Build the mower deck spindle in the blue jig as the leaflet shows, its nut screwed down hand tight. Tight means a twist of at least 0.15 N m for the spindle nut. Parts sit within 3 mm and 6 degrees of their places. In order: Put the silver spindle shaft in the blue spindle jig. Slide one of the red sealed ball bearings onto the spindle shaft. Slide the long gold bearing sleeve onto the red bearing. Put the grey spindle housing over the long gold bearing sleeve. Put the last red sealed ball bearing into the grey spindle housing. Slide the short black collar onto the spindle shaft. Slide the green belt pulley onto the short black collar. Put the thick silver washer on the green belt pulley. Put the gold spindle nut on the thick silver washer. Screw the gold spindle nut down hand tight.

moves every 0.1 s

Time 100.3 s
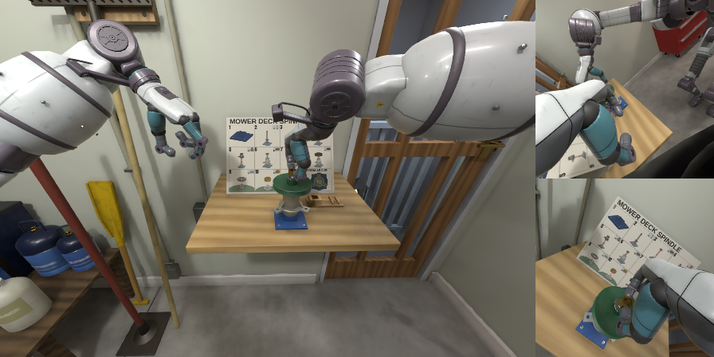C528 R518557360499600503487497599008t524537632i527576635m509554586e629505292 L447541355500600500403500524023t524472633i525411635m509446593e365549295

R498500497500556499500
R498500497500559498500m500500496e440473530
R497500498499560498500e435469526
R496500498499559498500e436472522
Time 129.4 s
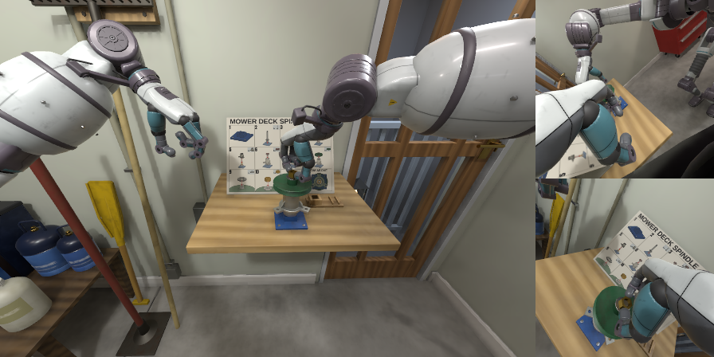C528 R517558360499600503460497592012t524534633i526579635m509554593e634503287 L447542355500600500403500524023t524472633i525411635m509446593e366549295

Rt500503500i500495500
Rt499498500i500495500
Rt500500499i500499499
Rt500504498i501497498m500500497
Rt501509497i501494496m500499496
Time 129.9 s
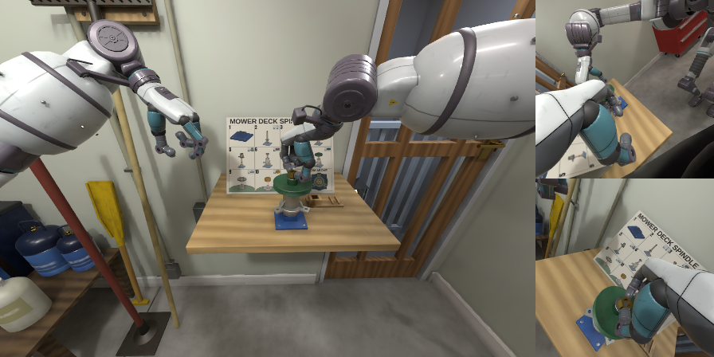C528 R517558360499600503461497592010t524535633i526576635m509554593e634503287 L447542355500600500403500524023t524472633i525411635m509446593e365549294

R500501499499510500500i501493497e496508508
R500501498499527500500t500508498i501492497m500500496e488514519
R499501498500542500500t501508498m500500496
R498501498500549500500m500500496
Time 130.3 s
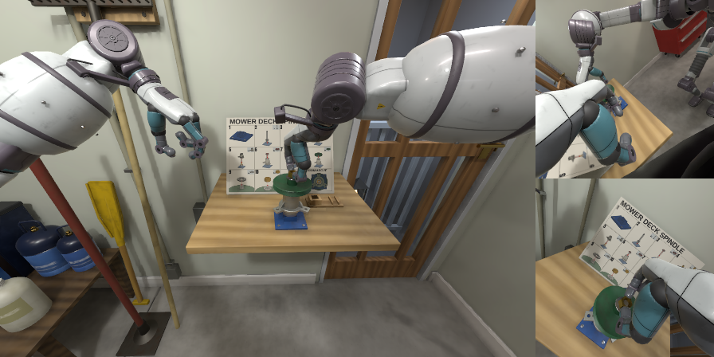C528 R517558360499600502492498600008t524537633i526576635m509554587e629506292 L447542355500600500403500524023t524472633i525411635m509446593e365549294

R498500497500554499500i501491497m500500496
R498500497500558498500t501508497m500500496
R497501497500560498500e436472528
R496501498499560498500m500500496e435473524
